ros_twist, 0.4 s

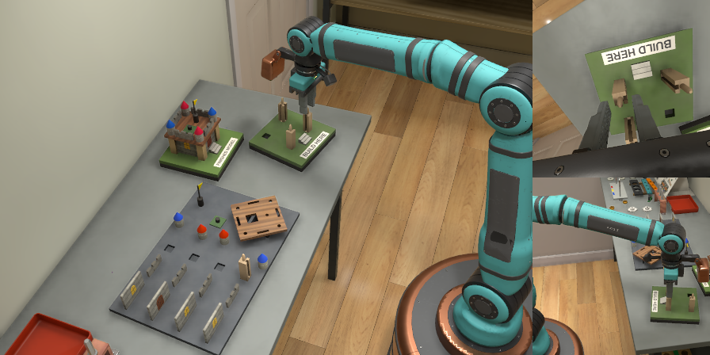R 586 -365 117, 0 0 -100, 48 88 0, 29. Camera 491 995 1214, 11 -69 -71, -99 -12 -4

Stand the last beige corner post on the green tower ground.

twist: {linear: {x: 0.039, y: 0.187, z: 0.039}, angular: {x: 0.01, y: 0.00, z: 0.57}}
gripper: {position: 0.029}
